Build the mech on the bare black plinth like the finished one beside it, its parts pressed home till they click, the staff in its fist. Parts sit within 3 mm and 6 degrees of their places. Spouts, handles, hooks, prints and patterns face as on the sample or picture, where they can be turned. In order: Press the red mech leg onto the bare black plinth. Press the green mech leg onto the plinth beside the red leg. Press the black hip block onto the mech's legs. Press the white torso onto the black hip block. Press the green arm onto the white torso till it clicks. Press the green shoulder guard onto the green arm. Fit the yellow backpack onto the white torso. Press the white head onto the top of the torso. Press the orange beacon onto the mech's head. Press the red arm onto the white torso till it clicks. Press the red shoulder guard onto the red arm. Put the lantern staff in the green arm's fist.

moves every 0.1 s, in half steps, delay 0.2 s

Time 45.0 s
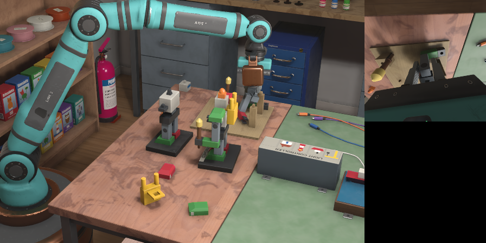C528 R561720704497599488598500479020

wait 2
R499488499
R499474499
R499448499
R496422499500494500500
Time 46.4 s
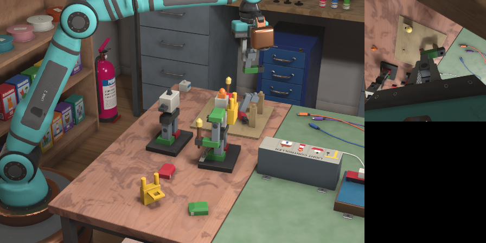C528 R552679695499600493594503535019

R415444412506420502500
R408456405504416501500
R403472398504414501500
R401482397506412500500
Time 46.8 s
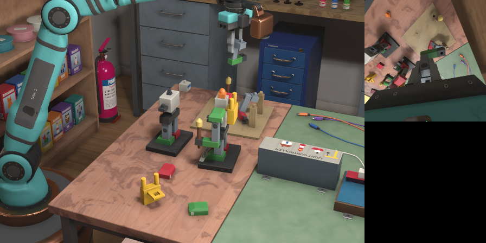C528 R538669679500600497564502577019

R400488396504410498500
R400492396505410497500
R398492394504412496500
R398496394504412496500
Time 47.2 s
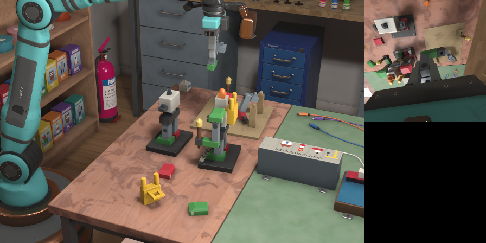C528 R519666660502600501513498599019

R399500397504412496500
R399506400502412494500
R402516406502414494500
R407528415501418493500
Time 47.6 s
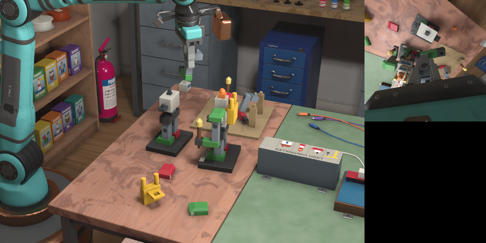C528 R501667640504600506458496591019

R421544433501428493500
R435558453501438493500
R453576477501448496500
R470588498500458497500
